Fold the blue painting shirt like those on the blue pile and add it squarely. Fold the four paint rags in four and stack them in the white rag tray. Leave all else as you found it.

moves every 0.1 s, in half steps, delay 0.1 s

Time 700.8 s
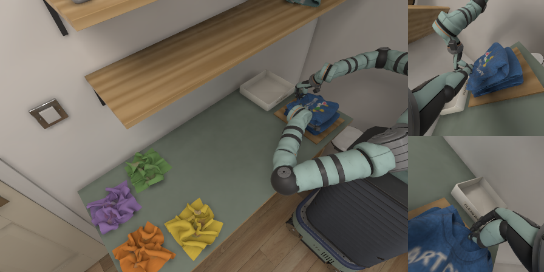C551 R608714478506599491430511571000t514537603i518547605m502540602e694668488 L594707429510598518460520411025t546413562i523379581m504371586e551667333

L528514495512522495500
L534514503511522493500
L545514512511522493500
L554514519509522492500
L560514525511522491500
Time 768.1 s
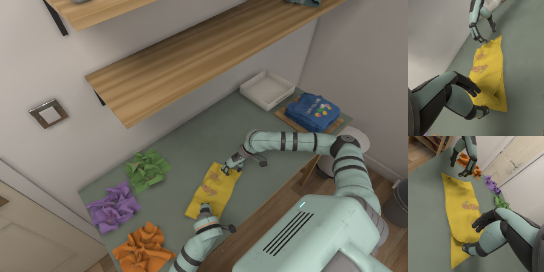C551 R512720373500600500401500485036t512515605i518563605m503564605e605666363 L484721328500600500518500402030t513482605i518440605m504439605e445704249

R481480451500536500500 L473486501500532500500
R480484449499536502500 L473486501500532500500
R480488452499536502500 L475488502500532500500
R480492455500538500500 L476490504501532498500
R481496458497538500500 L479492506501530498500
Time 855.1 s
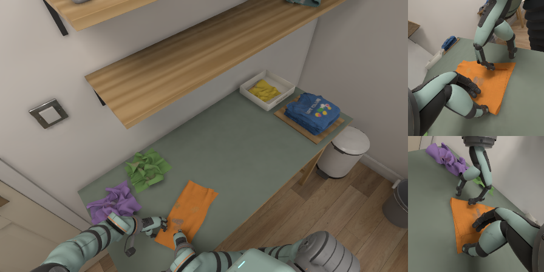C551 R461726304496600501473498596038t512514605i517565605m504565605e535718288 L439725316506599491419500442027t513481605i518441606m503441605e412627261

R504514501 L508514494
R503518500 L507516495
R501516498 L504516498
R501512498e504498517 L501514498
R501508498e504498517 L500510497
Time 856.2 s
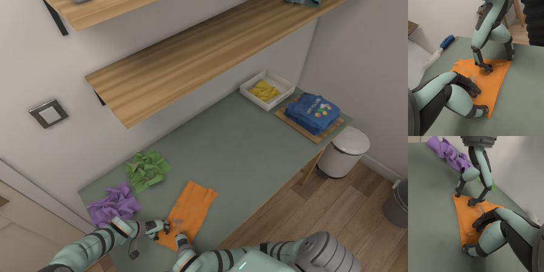C551 R462731304496600501473498596038t512514604i517565605m503565605e537718292 L441730316506599492419500442027t513481605i518441606m503441605e412631262

R499502507 L506504502t500494500i500506500m500504501
R499504507i500495500m500496501 L506504502t500493499i500506499m500505500
R499504507i500495500m500496501 L506504502t500493499i500506499m500505500
R499504507t501500500i500495500m500496501 L507504504t500493499i500506500m500505500
R499504507i500495500m500496500 L509504502t500497499m500504500
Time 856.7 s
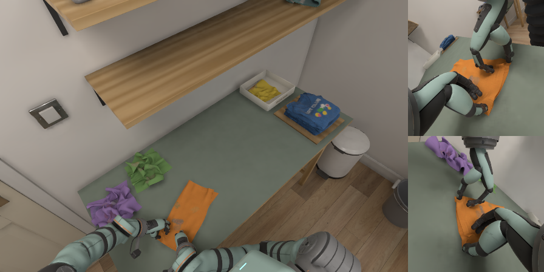C551 R461731306496600501473498596030t512515605i517558605m503558605e537718294 L442730317506599491419500442015t513477605i518450605m503448605e413631263

R499504507i500495500m500496500 L506504502t500500499i500504500m500504500
R499504507i500495500m500496500 L504504501i500506500m500504501
R499504507i500495500m500496501 Lt499499500m500504501
R499504507i500495500m500496501 Lt499499500i500506499m500504501
R500504506i500495500m500496501 L500504497500500500500t500497500i500503499m500499500
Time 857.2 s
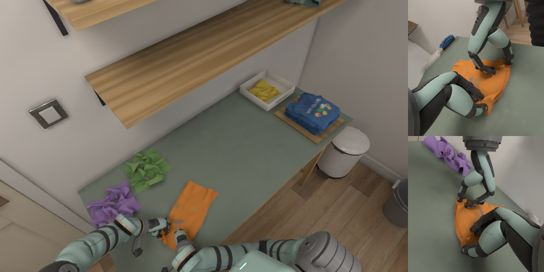C551 R461731307496600500473498596026t512512605i517551605m504551605e536717295 L443730318506599492419500442010t513478604i518457606m503454605e414632264

R502504504i500495500m500496500 Lt500492498i500504498m500501499
Ri500495500m500496500 Lt500488498i499506498m500503499
Rt500502500i500494500m500496500 Lt500487497i499505498
R501504498i500494499m500496500
Ri500493498m500495500 Lt500489497m500503499
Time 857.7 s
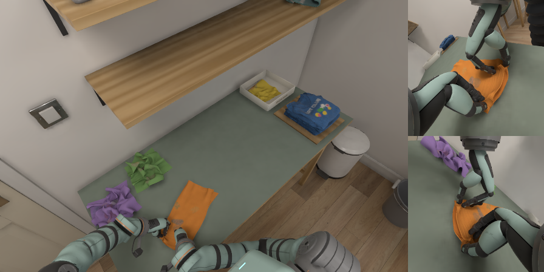C551 R460731308496600501473498596019t513514605i517545606m504545605e536717296 L443731317506599492419500442002t514474604i517462604m503456604e413631264

Rm500495500 Li500506497
Rt500506500i500499500m500500499
Rt500511499i500498499m500499499 Lt500489497
Rt501515498i499495498m500498499
Rt501516497i499494497m500497499
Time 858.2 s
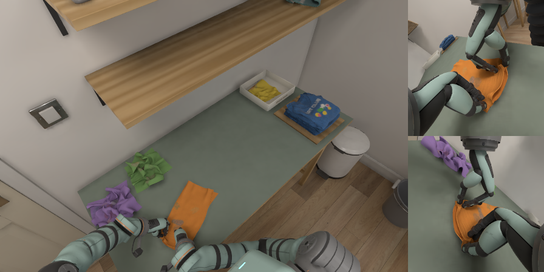C551 R460731308496600501473498596011t512517605i517539604m504543604e536717295 L443731317506599492419500442001t514473604i518461604m503457604e413631264

Ri499495498m500496499
Rt501509498i500495498
hold
R503498500t501509498m500497499 L501496498
R503490500t501510498i499495497m500496499 L503490500
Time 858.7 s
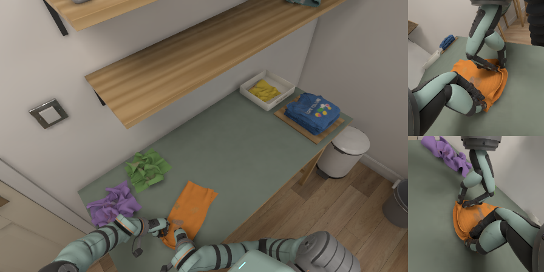C551 R460731308496600501473498596002t513524604i518536603m503540604e536717295 L443731317506599491419500442001t514473604i518461604m503457604e413631264

R503480503 L503480503
R503472503t501511497m501496499 L504470501
R503468503 L504466501
R503466503e485496496 L504468501
R502472501t501510498m500497499 L504474501
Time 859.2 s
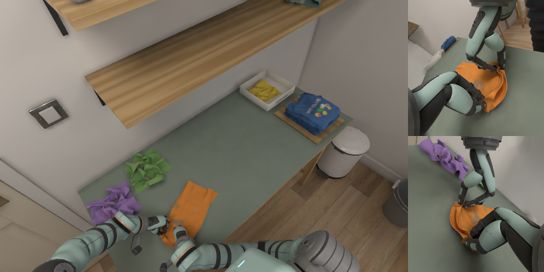C551 R461725309496600500473498596001t513525604i517538604m504538604e534717292 L444724318506599492419500442000t514472604i518461604m503458604e414625263

R500480500 L503480500
R502488501 L503488500
hold
L501496498
hold
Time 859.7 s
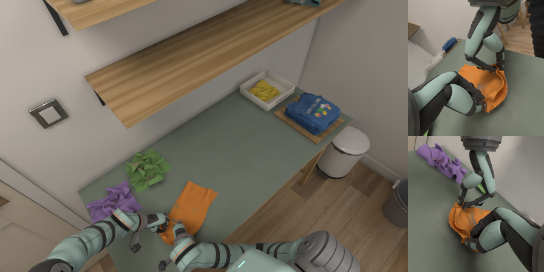C551 R461721310496600501473498596001t513525604i517538604m504538605e532717291 L444721318506599491419500442000t514472604i518461604m503458604e415623263

hold
hold
Re501494524
Re502486551
R501498498e501480564
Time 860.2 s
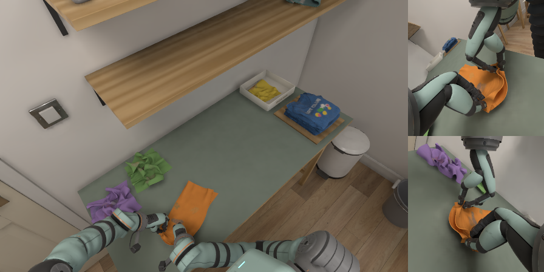C551 R461721310496600501473498596001t513525604i517538604m504538605e533716296 L444721318506599492419500442000t514472604i518461604m503458604e415623263

Re499476564
R503494500e498476558 L503496500
R506486505502498501500e502480544 L505486504501498498500
R509476511502496504500e509486533 L506474508503496497500
R513466516502494507500e513486532 L510464513502496494500
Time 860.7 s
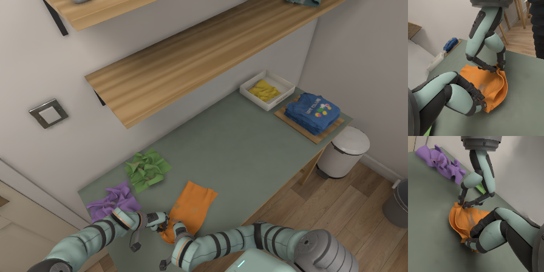C551 R462719311494600502471497596001t513525604i517538604m504538605e533711309 L444719320507599492420501440000t514472604i518461604m503458604e415622262

R516458521505492507500e513486534 L511456517504494493500
R518450525506490508500 L512448520505492491500
R517446527505490509500 L511444517505492488500
R513444524505490509500 L508440515505492488500
R512444523505490509500e511472543 L505440512505490491500
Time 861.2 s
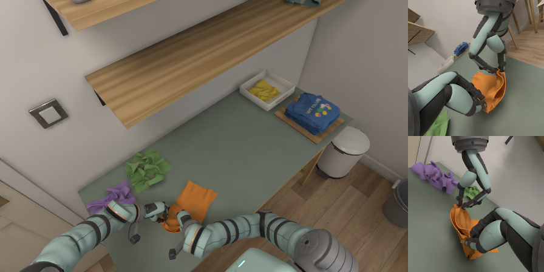C551 R465706319486599505463490593001t513525604i517538604m504538605e537707318 L447705325517599497424511435000t514472604i518461604m503458604e414616259

R510442522505488507500e510468545 L504440508502484494500
R509440521505484504500e503468539 L503440505501482496500
R507438519502480501500e501466540 L503438505501480498500
R506436521500480500500e505450554 L502438504500480500500
R505434519500480500500e513430568 L500438503500480500500
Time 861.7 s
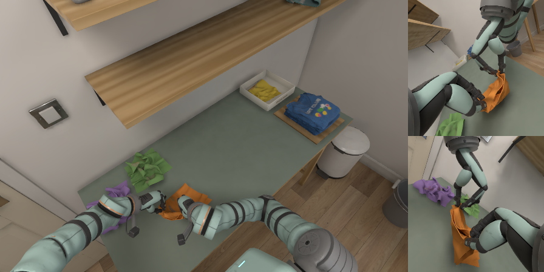C551 R467690325481598505450486585001t513525604i517538604m504538605e538697330 L448688328519598502437514424000t514472604i518461604m503458604e416604254

R504436517500478500500e517424567 L502440501500480500500
R504438514500478500500t500510497e516434553 L502442501500480500500
R501442511500480500500e510448535 L501446498502480501500
R496448507502480501500e500468518 L501450496504480501500
R495452503506480502500i500493497e494484508 L499454492504480501500
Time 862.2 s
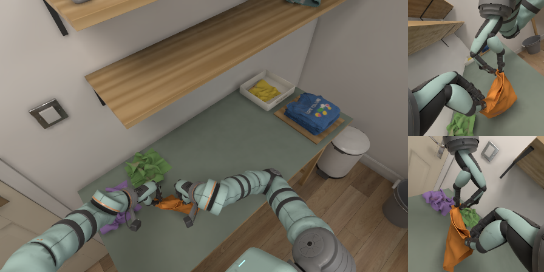C551 R467675329480598501433486573001t514525604i517538604m504538605e541680343 L448674328518598507453515413000t513472604i518461604m503458604e420592247

R494456500507480501500e487492503 L496458489506480502500
R493458499507480501500 L495458488509480502500
R491458498507480504500 L494462485507482501500
R491460498507482504500 L494464482507482501500
R491464498507482501500 L494464482506480502500
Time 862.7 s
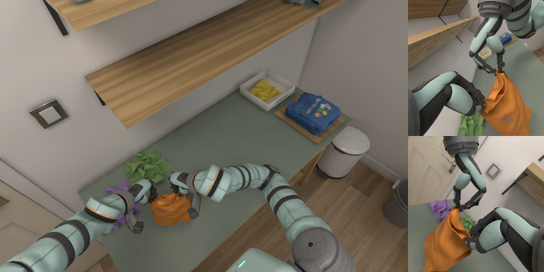C551 R465664330478597504421480558001t514525604i518537604m504538605e538677344 L447663325515597517470520407000t513472604i518461604m503458604e421584238

R493464496507480501500 L494464482506480502500
R492466494507480504500e478502495 L495466481507482501500
R491468495507480504500e477504494 L497468482509482502500
R491468495509482502500e480502493 L496470483507482504500
R492470494509482505500e479504490 L496472483508482506500
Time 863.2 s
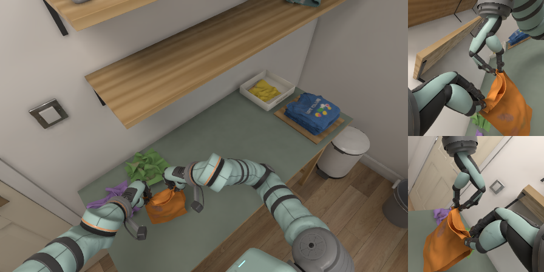C551 R462655330475597507412475541001t514525604i518537604m504538605e533675343 L445655321509596525487526404000t513472604i518461604m503458604e423578228

R494472492510482506500e479508490 L497472482509482508500
R492472491510482506500e479506490 L498474480509482505500
R491472489509482505500e478506489 L498472480509482505500e491496477
R491474489508482506500e476508488 L497474479509482508500e487502478
R491476489509482508500 L495478481508482506500e487504481
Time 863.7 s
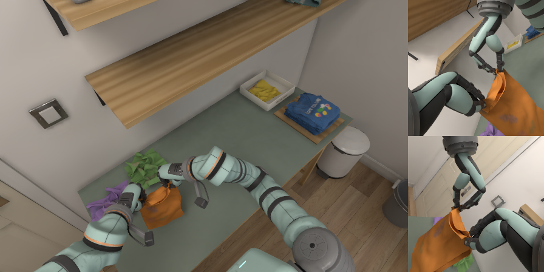C551 R459648328468594510408467522000t514525604i518537604m504538605e527676341 L443648317498594534502534406000t513472604i518461604m503458604e422576221

R489478491510484506500 L497478482509484505500e487504484
R491480489509484505500 L498480480509484505500e490502487
R492482491506486505500 L500484482507486504500e495502491
R494488492505490504500 L502488486505490504500e495502496
R495490493505494504500 L501492490503494503500e496504499
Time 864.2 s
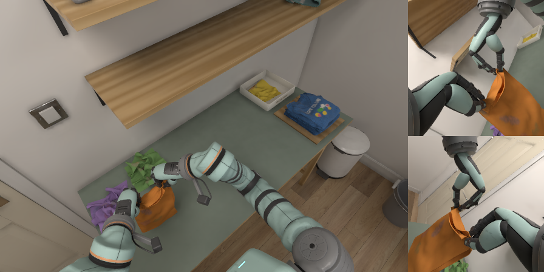C551 R456644326462592511408461507000t514525604i518537604m504538605e523677339 L443644312489591540513541410000t513472604i518461604m503458604e420577217

R498494496503496503500 L500494494502496501500e496502502
Le499502504
R503496497
hold
hold
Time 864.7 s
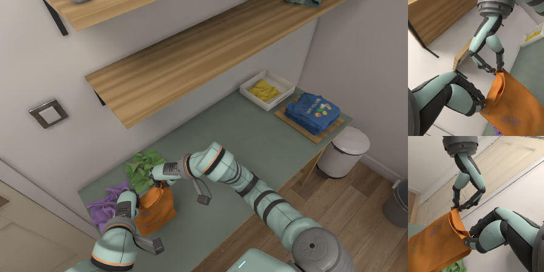C551 R456643325461591512408460505000t514525604i518537604m504538605e522677338 L442643312488591540514542410000t513472604i518461604m503458604e420577216

hold
L501498498
hold
hold
hold
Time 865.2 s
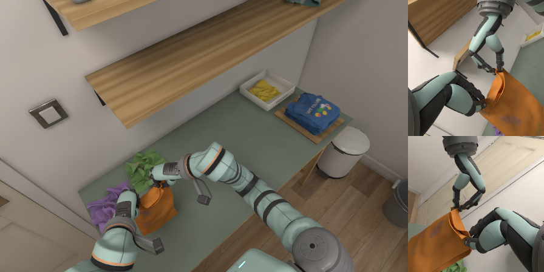C551 R456643325461591512408460505000t514525604i518537604m504538605e522677338 L442643312488591540514542410000t513472604i518461604m503458604e420577216

hold
hold
hold
hold
hold
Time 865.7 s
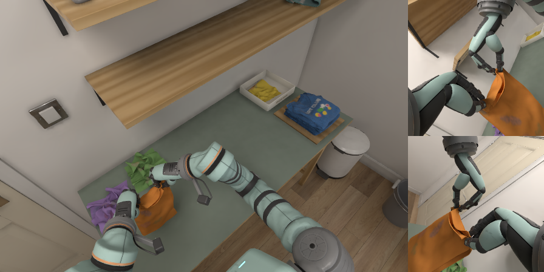C551 R456643325461591512408460505000t514525604i518537604m504538605e522677338 L442643312488591540514542410000t513472604i518461604m503458604e420577216

hold
Le465528507
Le433558512
R500498497 Le426572516
Le429578519
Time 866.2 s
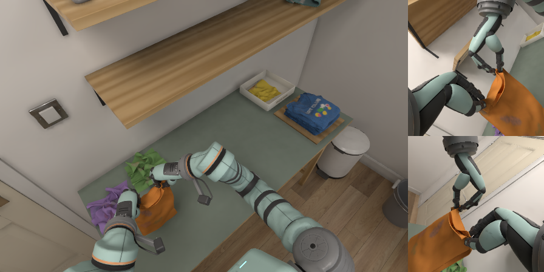C551 R456643325461591512408460505000t514525604i518537604m504538605e522677338 L442643312487591540514541410000t513472604i518461604m503458604e409586218

L501498498e437582523
L504498498e444586526
Le452590530
Le459592531
Le466598534
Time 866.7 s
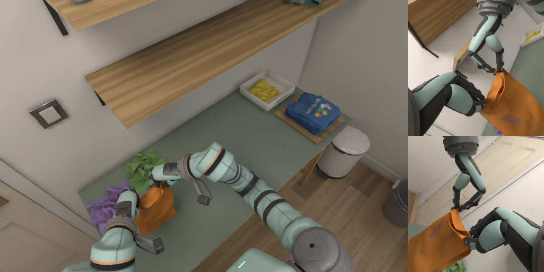C551 R456643325461591512408460505000t514525604i518537604m504538605e522677338 L442643312487591540514541410000t513472604i518461604m503458604e394609225

Le475606539
Le486610545
L504496498502500501500e496614549
Le509620555
Le525622557
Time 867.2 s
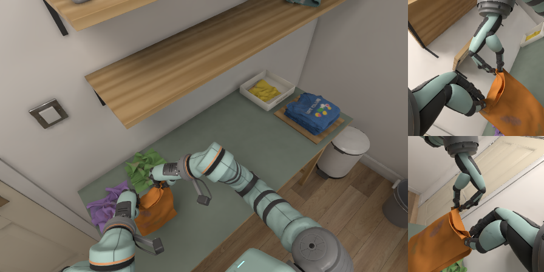C551 R456643325461591512408460505000t514525604i518537604m504538605e522677338 L442643312487591540514541410000t513472604i518461604m503458604e391639237

Le541624560
Le558620562
Le563598553
hold
L504496498
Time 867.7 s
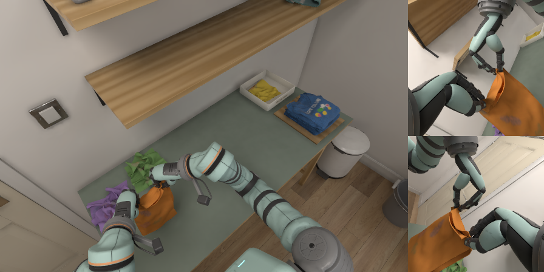C551 R456643325461591512408460505000t514525604i518537604m504538605e522677338 L442643312488591540514541410000t513472604i518461604m503458604e403664250

hold
hold
hold
hold
hold
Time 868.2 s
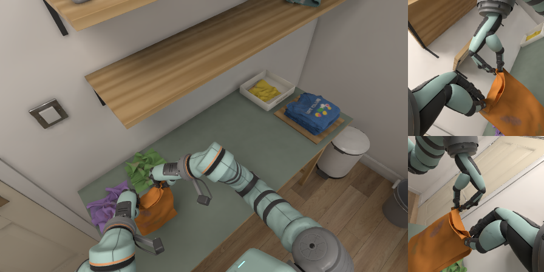C551 R456643325461591512408460505000t514525604i518537604m504538605e522677338 L442643312487591540514542410000t513472604i518461604m503458604e403664250

hold
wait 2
B500498500
B501493500
B501487500
B501482500
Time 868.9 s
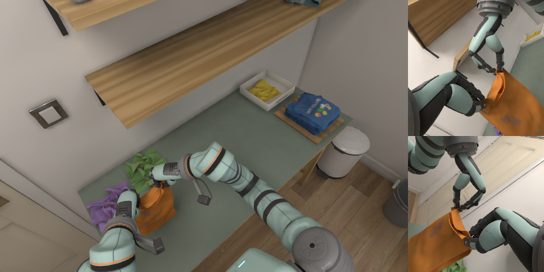C551 R456643326461591512408460505000t514525604i518537604m504538605e524677340 L443643313487591540514542410000t513472604i518461604m503458604e405664252

B502477500
R507496501500500500500 L507496501 B503472500
B503467500
B503462500
B503457500
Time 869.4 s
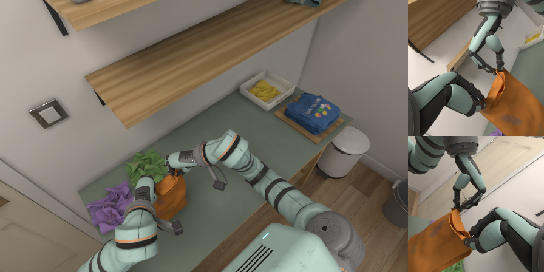C551 R468643337461591512408461505000t514525604i518537604m504538605e536677352 L454643324487591540514542410000t513472604i518461604m503458604e417664263

B504453500
B504449500
B504446499
B505442499
B506439500
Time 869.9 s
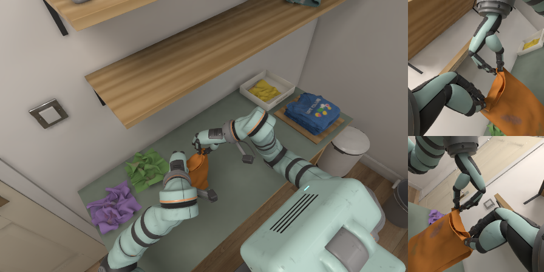C551 R489643356461591512408461505000t514525604i518537604m504538605e558677371 L475643343487591540514542410000t513472604i518461604m503458604e438664283

R503498500 B505436500
B505433500
B506431500
B506430500
B506429499
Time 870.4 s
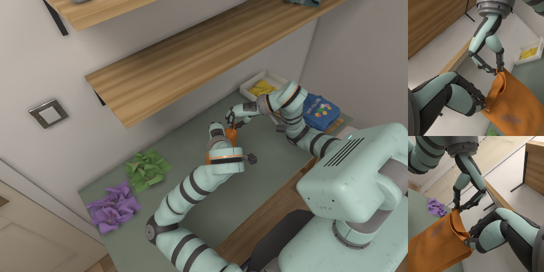C551 R516643381461591512408460505000t514525604i518537604m504538605e585677397 L502643368487591540514542410000t513472604i518461604m503458604e466664309

B506428499
B506428500
B506427500
B506428500
B506428500
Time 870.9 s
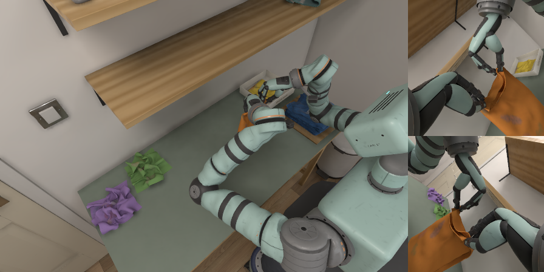C551 R546643409461591512408460505000t514525604i518537604m504538605e615677424 L532643396487591540514542410000t513472604i518461604m503458604e495664336

B506430500
B506431499
B505434499
B505436500
B505438500
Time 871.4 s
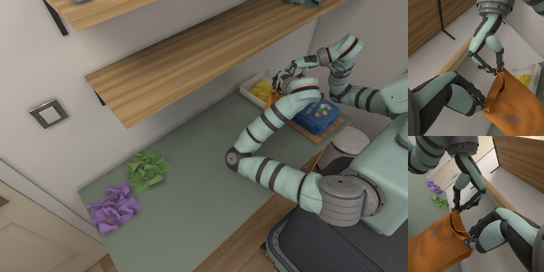C551 R574644435461591512408460506000t514525604i518537604m504538605e643677450 L560643422487591540514542410000t513472604i518461604m503458604e523664362

B505442500
B505445500
B504449500
B504453500
B504457500
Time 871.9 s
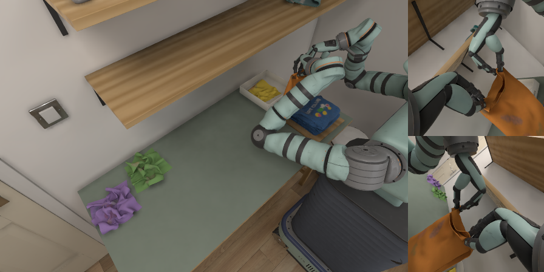C551 R597644456461591512408460506000t514525604i518537604m504538605e665677470 L583643443487591540514542410000t513472604i518461604m503458604e545664383

B503461500
B502466500
B502471500
B502476500
B502482500
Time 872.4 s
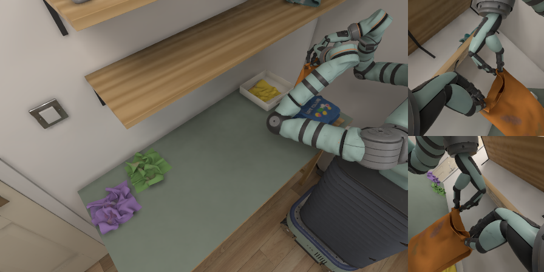C551 R612643469461591512408460506000t514525604i518537604m504538605e678677482 L598643456487591540513542410000t513472604i518461604m503458604e559664395

B501487500
B501492500
hold
hold
hold
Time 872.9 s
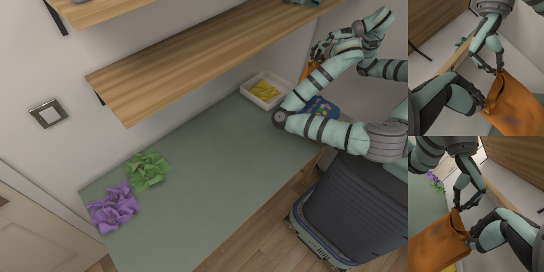C551 R615643473461591512408460505000t514525604i518537604m504538605e681677485 L601643460487591540514542410000t513472604i518461604m503458604e561664398

hold
hold
hold
hold
hold
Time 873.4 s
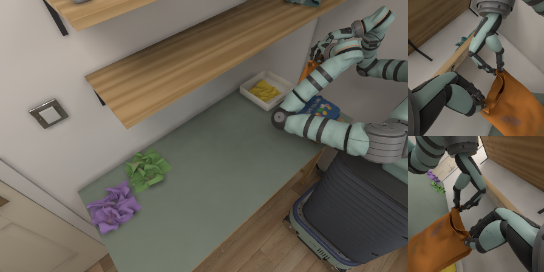C551 R615643472461591512408460505000t514525604i518537604m504538605e681677485 L601643459487591540514542410000t513472604i518461604m503458604e561664398

hold
hold
hold
hold
hold
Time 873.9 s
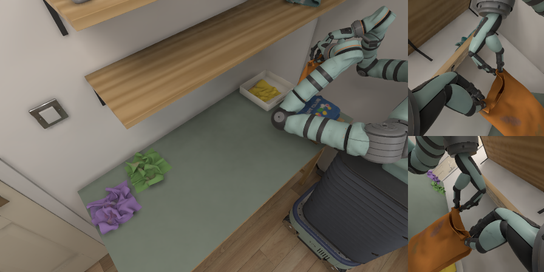C551 R615643472461591512408460505000t514525604i518537604m504538605e681677485 L601643459487591540514542410000t513472604i518461604m503458604e561664397

R500496500502500501500 L500496500502500501500
R497498500505500504500 L497498500505500504500
R496498502508500506500 L496500502508500506500
R495500506509500508500 L493500505509500508500
R491500508508500509500 L491500508509500508500
R488502511509500511500 L489502509509500511500
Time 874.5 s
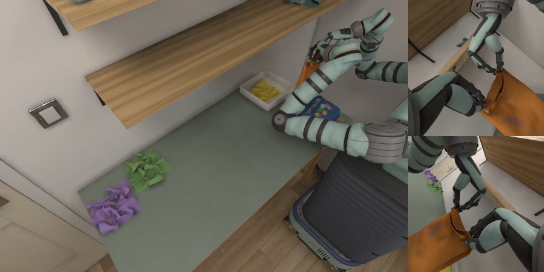C551 R613644474457588517411455503000t514525604i518537604m504538605e679681481 L599644461483588545511547413000t513472604i518461604m503458604e563669397

R487504513512500510500e484534469 L488504511511500512500
R487504513512500510500e487532468 L487506513512500510500e507534488
R487504513511500509500e498528477 L487508515512500510500
R487504515512500510500e509522486 L487508515512500510500
R487506518512500510500e518520494 L487508515512500510500
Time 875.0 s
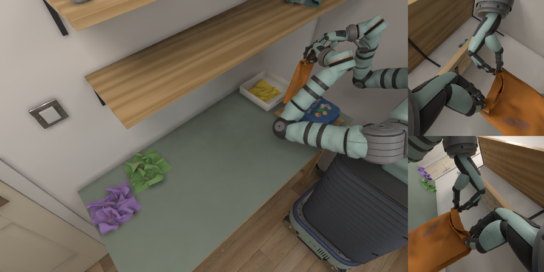C551 R608645478448582525415447498000t514525604i518538604m504538605e678689475 L595646465474580554506557418000t513472604i518461604m503458604e564676393

R487508518509500511500e516520493 L487508518511500509500
R486512520508500509500e509522486 L485514521508500506500
R484516523508500506500e506522484 L484518523506500505500
R479520525506500505500 L481522523506500505500
R479522525506500505500 L479526525506500505500
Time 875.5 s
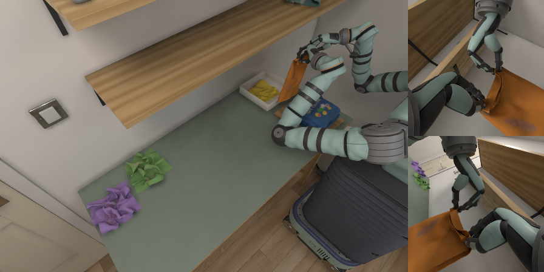C551 R603649485442575532420441493000t514525604i518538604m504538605e681694472 L590650472469574560502563423000t513472604i518461604m503458604e562680388

R481524526506500505500 L481526526506500505500
R481526526503500505500e519514495 L481526526506500505500
R482526524e525504508 L481526526
R484526526502502501500e518502507 L482526524
R482526524 L482526524498502499500
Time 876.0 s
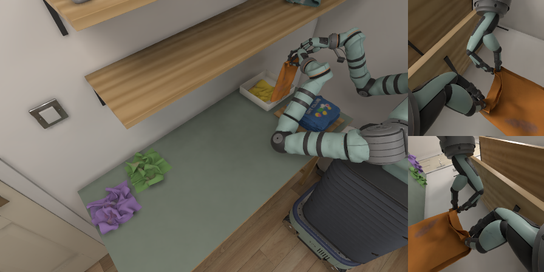C551 R597657492440572534422438491000t514525604i518538604m504538605e685697472 L584658479466570563499566425000t513472604i518461604m503458604e561683384

R482524521500502500500 L481526523
R482524521 L481524523
R484524523498502499500 L482524524500502500500
R482524524 L482524524498502499500
R482524524498502499500 L481522526498502499500
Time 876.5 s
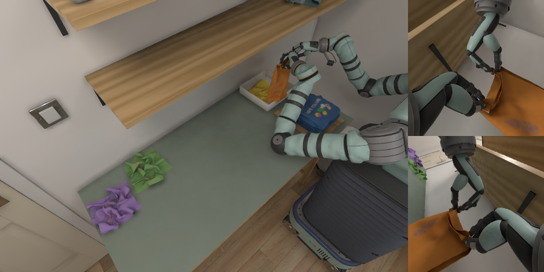C551 R592665500441573535421439493000t514525604i518538604m504538605e685698471 L578666487467571562499566424000t513472604i518461604m503458604e561683383

R482522524498502499500 L481520526498502499500
R481520526498502499500 L481520526500502497500
R480518527498504499500 L480520527498504499500
R481518526498504499500 L478518526498504499500
R481520526498502499500 L478518526498502499500
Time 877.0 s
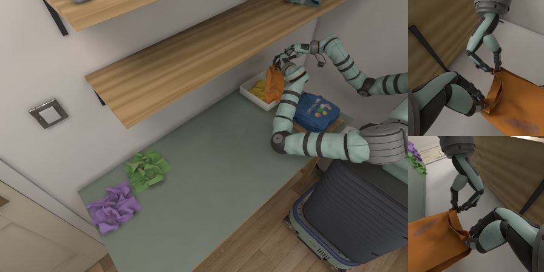C551 R586672507443574535420440496000t514525604i518538604m504538605e683696472 L572673495470573562498564423000t513472604i518461604m503458604e561682384

R481520526498502499500 L480520527497502497500
R481520526497502497500 L481522526497502497500
R481522526497502497500 L481520526497502497500
R481522526497502497500 L481520526497500497500
R482522524497502497500e480486502 L479522525497500497500
